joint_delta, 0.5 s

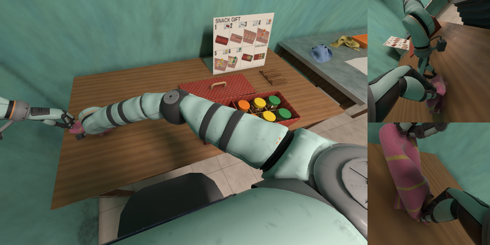R joints 93 -10 -94 47 72 -69 103, 507 210 15, 0 0 -100, 99 17 0, 0, tips 12 32 106, 16 42 105, 2 41 107. L joints 67 84 -73 94 147 -63 -53, 480 320 109, 0 -1 -100, -21 98 -1, 0, tips 11 -34 105, 17 -40 105, 3 -41 106. Torso joints 235. Base. Head -17 52. Camera 133 -19 544, 48 -19 -86, -29 -96 4

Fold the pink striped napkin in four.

R523537518563516465522500t503521493i500489496m502492496 L513504503510499492521501t504482493i499510496m501506497 B500500500
